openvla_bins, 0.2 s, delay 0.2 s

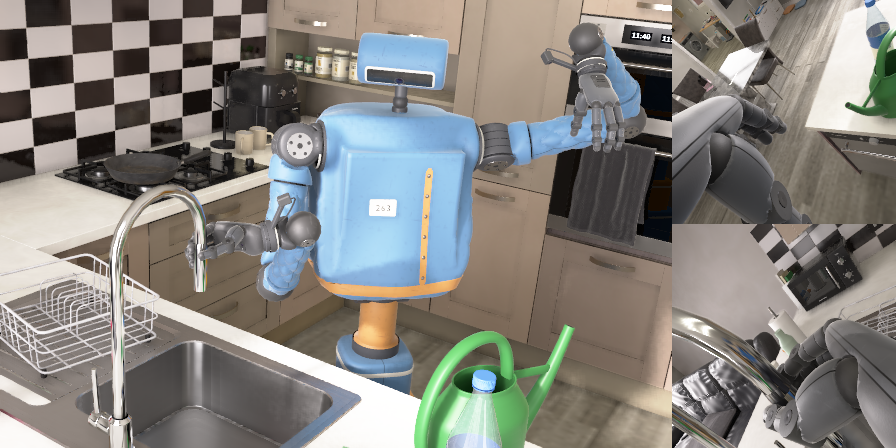R -265 56 1548, -59 45 -67, -80 -26 54, 13, tips 19 30 123, 24 58 123, 6 62 123, -14 64 121. L 538 -184 1719, -7 94 34, -22 -34 91, 96, tips 17 13 122, 29 -106 123, 6 -107 125, -18 -107 121. Camera 935, 7 -94 -34

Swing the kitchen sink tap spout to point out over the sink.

128 128 128 128 128 128 150 127 121 128 129 138 128 128 134 129 128 133 128 128 128 128 128 128 128 255 128 128 128 128 128 128 128 128 128 128 128 128
